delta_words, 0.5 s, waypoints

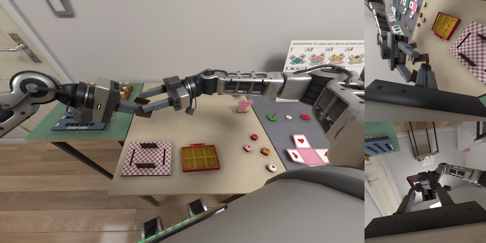R -110 239 278, -93 8 -35, 35 -1 -94, 52. L -130 266 270, 77 57 28, -54 82 -21, 1. Base. Head -20 50. Camera 1266, 0 77 64, 100 0 0

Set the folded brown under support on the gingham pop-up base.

R left 1 tipaway 0 close 1 L right 6 up 9 away 2 tipaway 1 open 32 B500500500 E501500
